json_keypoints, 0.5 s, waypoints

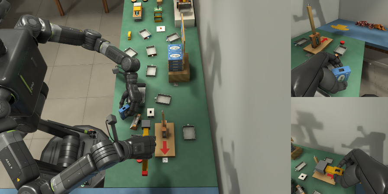R 557 -273 265, 0 59 -81, 100 1 0, 8, tips 16 30 124, 15 61 125, 6 45 62, -10 43 56, -22 42 51. L 428 -12 52, -50 -42 -76, -65 76 0, 42, tips 15 -18 125, 24 -75 126, 6 -75 125, -10 -40 66, -21 -39 60. Base. Camera 650 -723 1143, -9 58 -81, 100 3 -9
{"right": {"points": [557.0, -343.9, 361.6, 542.8, -273.3, 264.6, 571.0, -273.2, 264.7], "thumb": [15.8, 29.7, 124.0], "index": [15.4, 61.1, 125.4], "middle": [6.5, 44.7, 62.5], "ring": [-9.9, 43.1, 55.7], "little": [-21.9, 42.1, 50.6]}, "left": {"points": [487.7, 39.3, 142.1, 407.8, 12.0, 51.5, 447.7, -35.2, 51.6], "thumb": [15.0, -18.1, 124.8], "index": [23.8, -75.0, 125.8], "middle": [6.4, -75.0, 125.3], "ring": [-9.9, -40.0, 65.8], "little": [-21.5, -39.3, 59.6]}, "base": [0.0, 0.0, 0.000]}

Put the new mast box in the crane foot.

{"right": {"points": [556.8, -344.0, 361.6, 547.0, -273.3, 264.6, 567.0, -273.3, 264.7], "thumb": [16.3, 43.7, 120.0], "index": [17.7, 46.9, 120.7], "middle": [6.4, 44.9, 63.4], "ring": [-10.0, 43.3, 55.6], "little": [-21.5, 42.1, 50.5]}, "left": {"points": [489.3, 40.0, 142.6, 414.6, 6.3, 52.0, 443.9, -28.4, 52.1], "thumb": [15.1, -27.4, 124.9], "index": [23.8, -65.0, 125.8], "middle": [6.4, -67.5, 125.3], "ring": [-9.9, -40.1, 65.1], "little": [-21.4, -38.6, 59.0]}, "base": [0.0, 0.1, 0.000]}
